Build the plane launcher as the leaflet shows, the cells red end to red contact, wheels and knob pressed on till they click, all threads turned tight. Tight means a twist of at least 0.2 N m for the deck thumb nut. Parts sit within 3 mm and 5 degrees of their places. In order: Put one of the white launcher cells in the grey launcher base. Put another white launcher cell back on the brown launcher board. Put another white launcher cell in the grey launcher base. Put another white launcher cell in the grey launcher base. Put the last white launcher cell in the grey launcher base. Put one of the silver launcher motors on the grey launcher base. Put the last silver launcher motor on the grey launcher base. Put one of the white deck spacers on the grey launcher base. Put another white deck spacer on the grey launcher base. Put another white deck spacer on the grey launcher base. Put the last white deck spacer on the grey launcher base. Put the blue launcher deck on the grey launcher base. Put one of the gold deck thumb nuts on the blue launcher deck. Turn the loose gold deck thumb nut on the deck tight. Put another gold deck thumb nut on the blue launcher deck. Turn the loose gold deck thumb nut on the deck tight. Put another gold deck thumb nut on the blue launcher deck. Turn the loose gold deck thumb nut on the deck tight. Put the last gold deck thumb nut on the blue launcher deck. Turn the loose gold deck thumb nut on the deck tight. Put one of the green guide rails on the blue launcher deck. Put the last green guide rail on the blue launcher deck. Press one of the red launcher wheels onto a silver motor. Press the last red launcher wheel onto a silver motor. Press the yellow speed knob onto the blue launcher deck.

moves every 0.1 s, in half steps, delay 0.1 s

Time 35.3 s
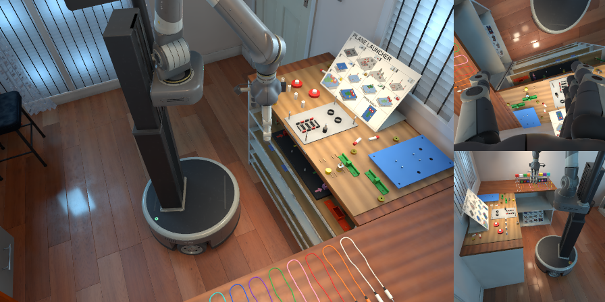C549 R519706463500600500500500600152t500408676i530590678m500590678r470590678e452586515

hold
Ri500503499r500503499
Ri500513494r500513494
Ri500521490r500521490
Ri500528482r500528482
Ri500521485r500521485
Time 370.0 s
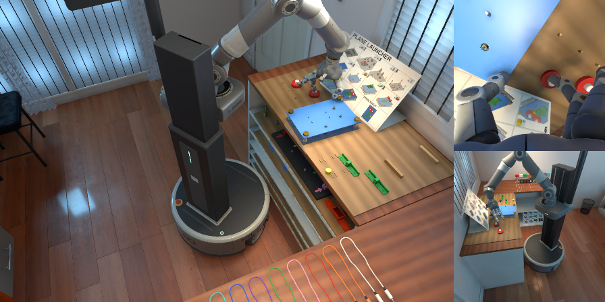C549 R605770572498600502424497565080t500449675i530625657m500552678r470625657e542634537

R543500513t500497501
R544500499t500493501
R539502487t500490500
R529502475t500488500
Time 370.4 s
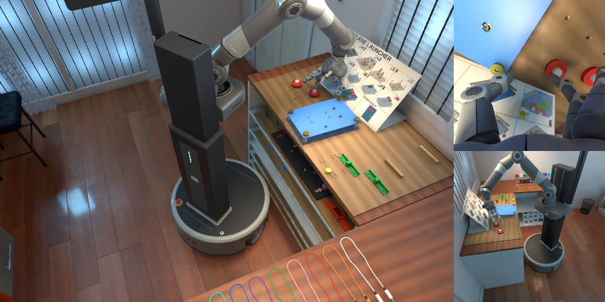C549 R613769575497600502423497564073t500456676i530625657m500552678r470625657e546638538

R514502467t500487500
R494500466t500489500
R478500471t500492500
R466498482
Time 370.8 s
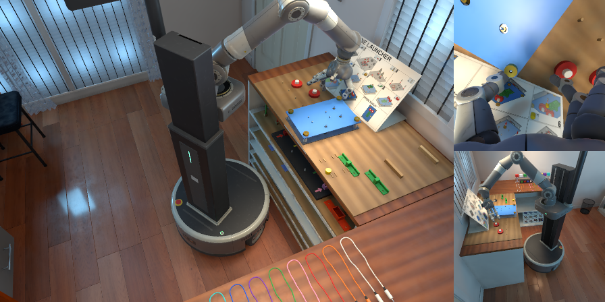C549 R616770570498600502423497564086t500443676i530625657m500552678r470625657e547639536

R458500488t500499500
R458500497t500503500
R462500508t500507500
R476500521t500509500
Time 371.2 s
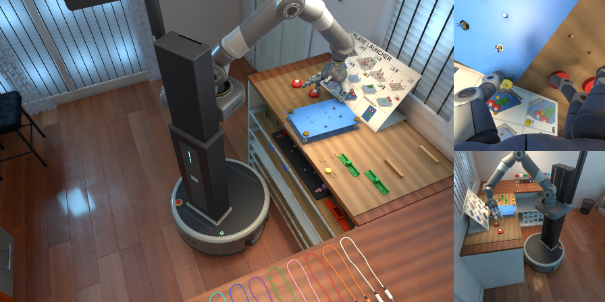C549 R608770567498600502423497564093t500436676i530625657m500552678r470625657e543635534

R488500526t500510500
R506500529t500509500
R522500529t500507500
R539500527
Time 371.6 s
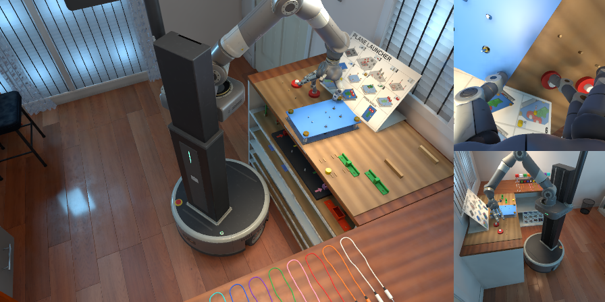C549 R605770570497600502424497565083t500446676i530625657m500552678r470625657e542634537

R547500515
R544500499t500494501
R539502487t500490501
R529502475t500487501
